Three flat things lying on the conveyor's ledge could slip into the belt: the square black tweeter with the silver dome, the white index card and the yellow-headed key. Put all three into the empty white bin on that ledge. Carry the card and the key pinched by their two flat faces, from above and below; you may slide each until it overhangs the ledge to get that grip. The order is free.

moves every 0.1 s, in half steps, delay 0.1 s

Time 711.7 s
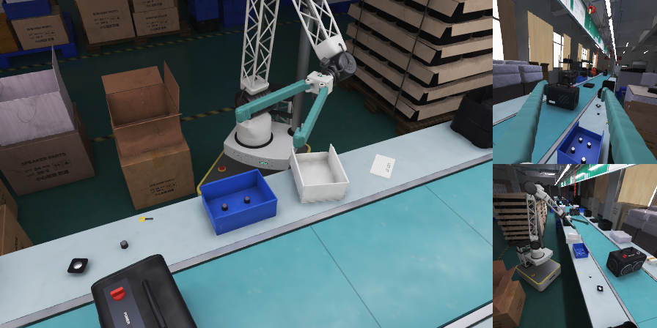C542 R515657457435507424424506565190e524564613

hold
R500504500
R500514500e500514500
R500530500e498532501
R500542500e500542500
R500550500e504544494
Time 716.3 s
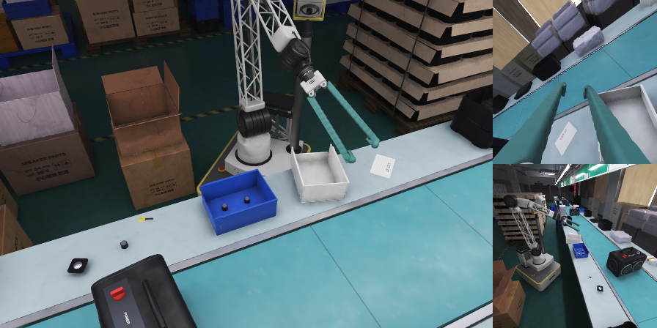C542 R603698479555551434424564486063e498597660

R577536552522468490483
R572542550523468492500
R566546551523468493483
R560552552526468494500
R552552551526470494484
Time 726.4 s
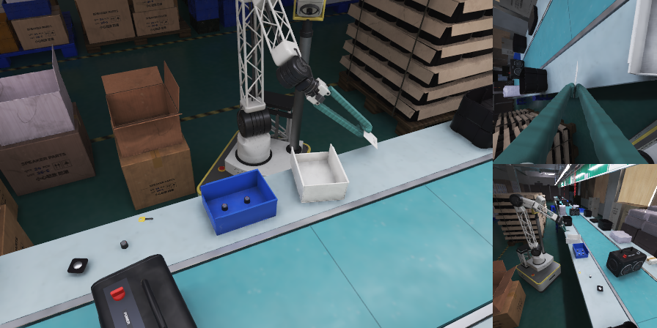C542 R624723544576564504436576497001e504595647

hold
hold
R496496491501504502500
R491488476499510503500
R482478458497518504500
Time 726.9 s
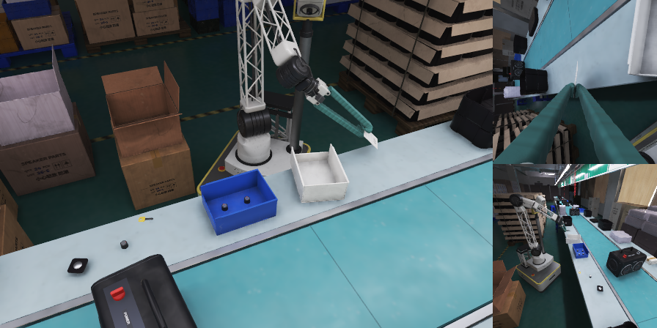C542 R624723543576564503436576498001e504595647

R474468439496528506500
R464462428496534506500
R456460426496538506500
R450460426498538505500
R444462427500540504500
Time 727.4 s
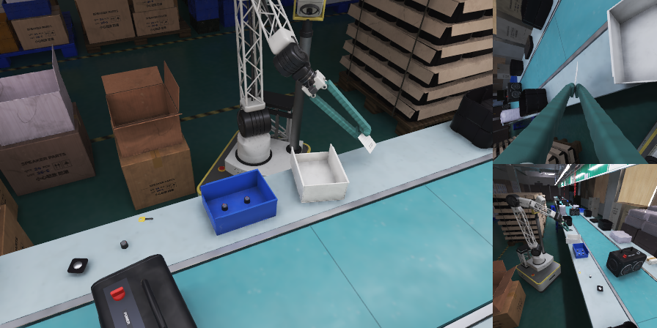C542 R616715527572568484434574513001e501597657

R438468430500540504500
R435470431500540504500
R431476433501540506500
R426478435503540505500
R422482437502540504500
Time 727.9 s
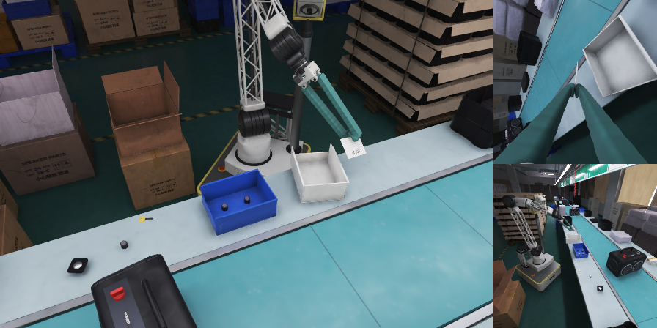C542 R599706508560570463440571537001e499598666

R418490439503538505500
R420494443503536505500
R426498451503534505500
R442500465502526504500
R462502480500516504500
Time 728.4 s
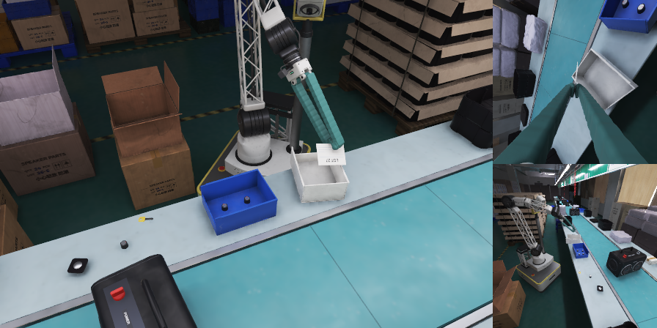C542 R579703493544573448453568557001e501599669

R482502491500508504500
hold
hold
R500500500
R500502500
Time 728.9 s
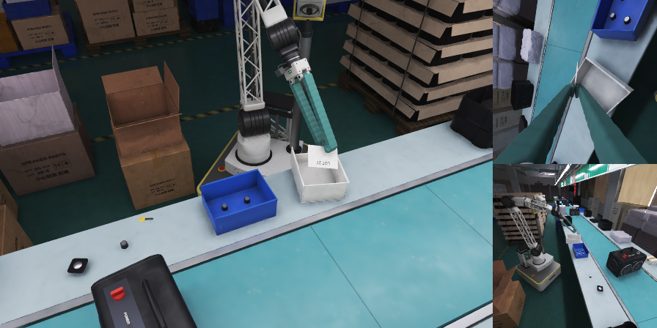C542 R574703490539574446456567560001e500599669

R502510499
R503518496
R506534493
R507550490499500498500
R508562489
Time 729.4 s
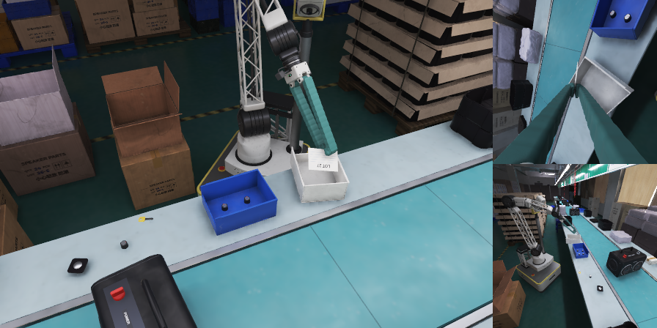C542 R574707489539574446456567560001e500599667

R506564493500500500500
R503562496
R501556497
R499546498
R497534499
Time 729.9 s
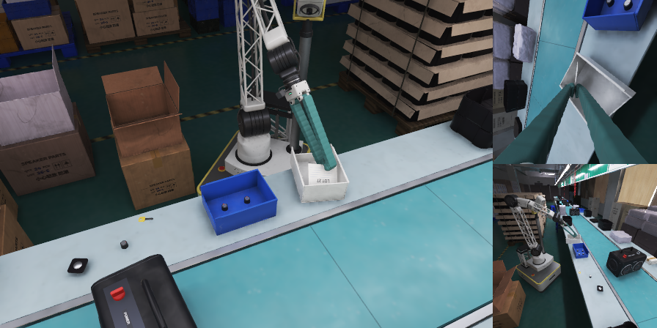C542 R576724487539574445457567560001e502597660

R500520500
R500510500
R500504500
hold
hold
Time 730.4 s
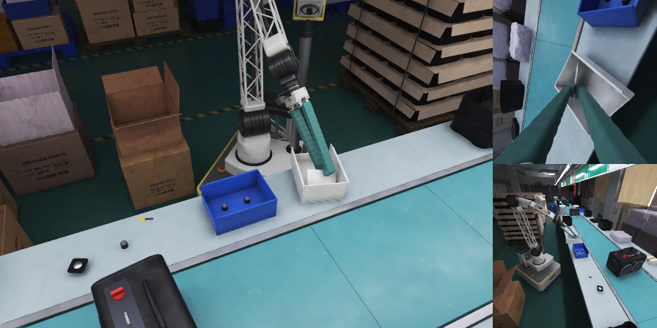C542 R576729487539574446456567560001e503596657

hold
R500500500500500500530
hold
hold
hold
hold
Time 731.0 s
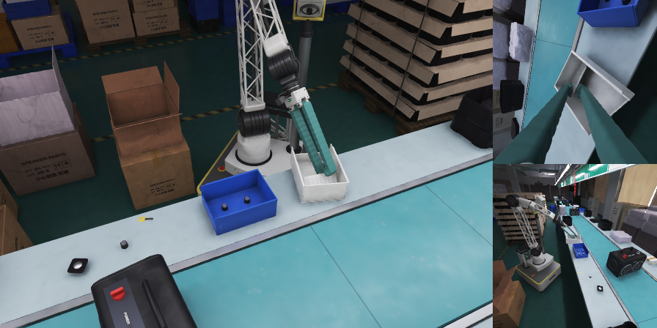C542 R576729487539574446456567560021e503596657

hold
hold
hold
R498502501
R497506504
R496514506
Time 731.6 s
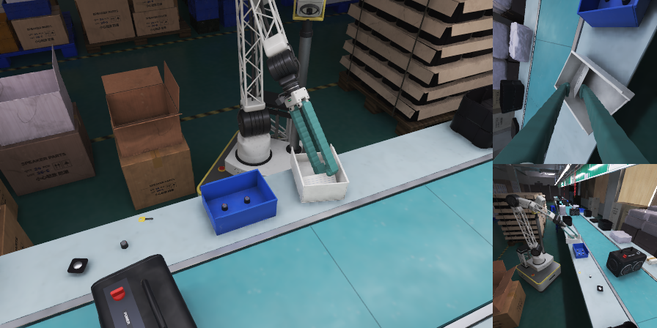C542 R576729487539574446456567560036e503596657

R495522509
R489524514
R483518521
R481500525
R484478523
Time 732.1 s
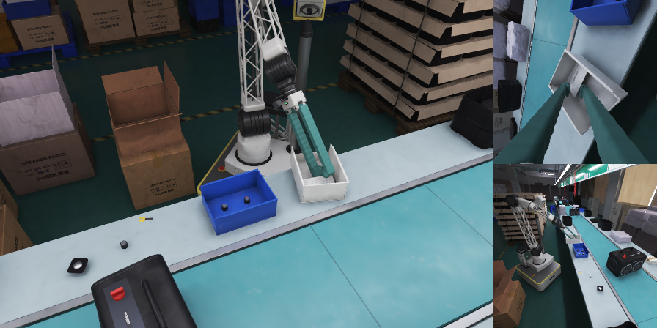C542 R573734491539574445457567560036e503597659

R490452516
R496432506
R500422500
R502420499
R500432500
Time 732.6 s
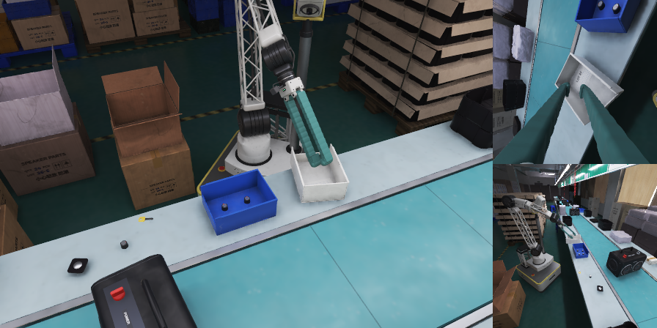C542 R571720494539574446456567560036e501599669

R498452501
R498474501
hold
hold
hold
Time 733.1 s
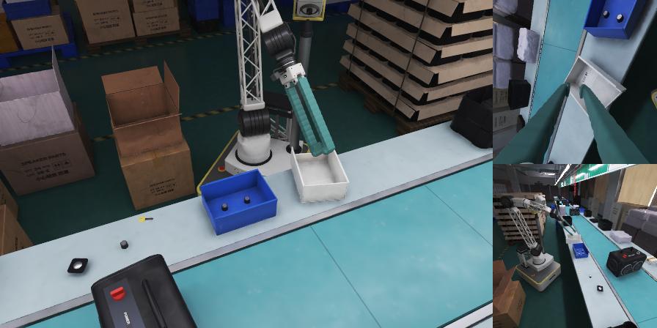C542 R571709494539574446456567560036e500600673

hold
R489498494503500501500
R472498487504500503497
R450496477507498506500
R429494471510498507495
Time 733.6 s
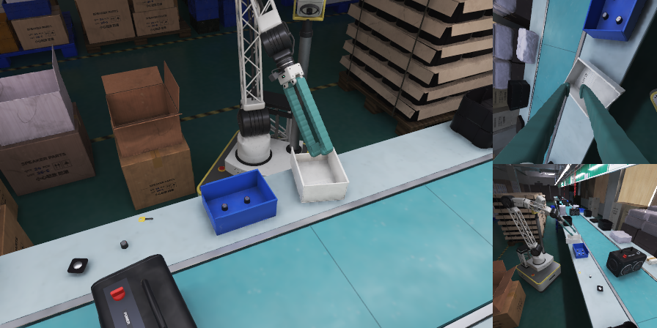C542 R568709493539575447456566561036e502599672

R419494469510498507500
R416494471510498507500
R416492471510498507497
R414494472510498507500
R411494475508498507497
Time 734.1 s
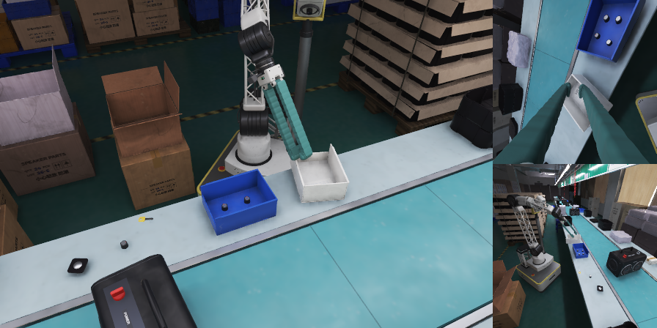C542 R547707485538581455451559565028e512597659

R409494476509498505500
R408494477508496503500
R405494476507496501500
R403494477504496500500
R401498478504494498495
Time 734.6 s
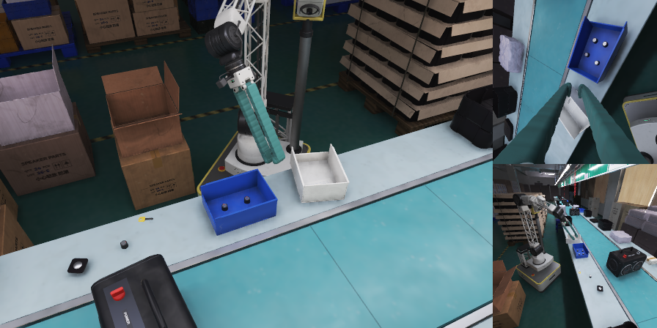C542 R523705479540584463448554566025e514594641

R401500478503494496500
R398502475502494495497
R394504477500494496500
R393508475497494495497
R393510475495494494500
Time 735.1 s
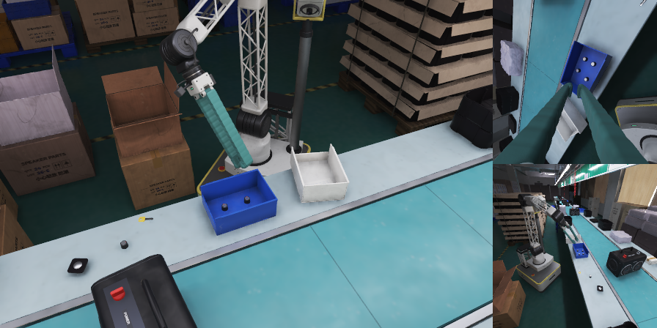C542 R496705473547582467447556564018e506594620

R395514474493496494500
R395518474493496494500
R397520473490496493495
R397528473489498492500
R400528474488500493500
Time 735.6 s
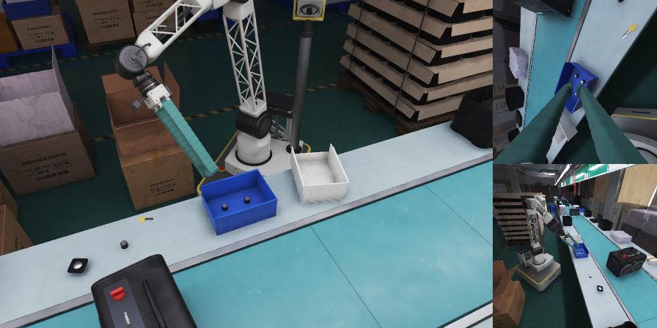C542 R467708466555575464449565557010e488598601

R402534475487500495500
R404536474487500495500
R403542473487502495500
R404548474485502496491
R408550477486504498500
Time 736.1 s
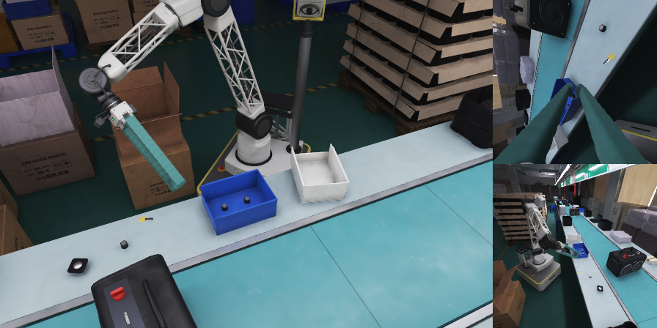C542 R440718459561566456454574548009e466605587

R412550477486504498500
R421550477487506500500
R434544482488506499500
R456532487
R475518494496504502500
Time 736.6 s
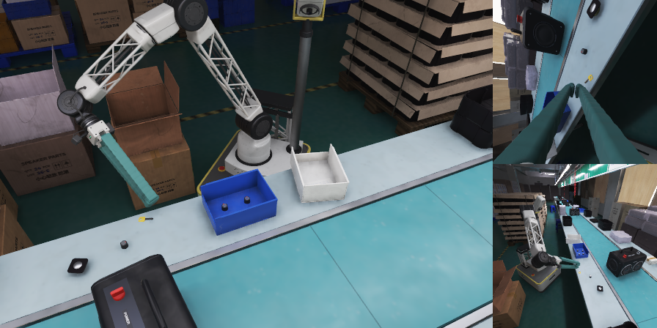C542 R418731453562558446458582539000e446614579

R492506497
hold
hold
hold
R503502492
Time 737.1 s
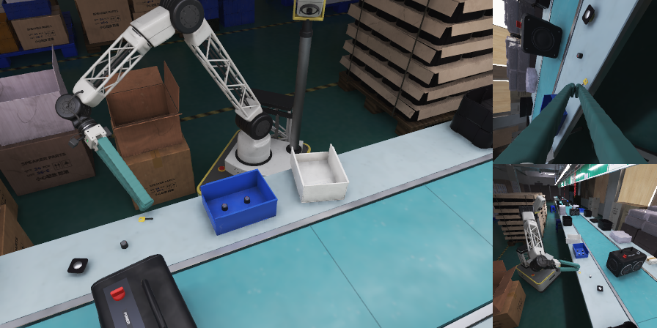C542 R415733453560557444458582539000e444615579

R505506482
R508512470
R511518462
R509526467
R506528480
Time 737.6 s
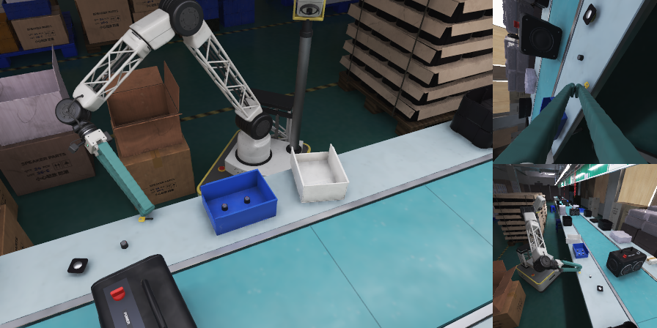C542 R417736447560558445458582539000e443616575

R502522490
R500514496
R499514498500504500500
R499514498500508500500
R497512499500514500500
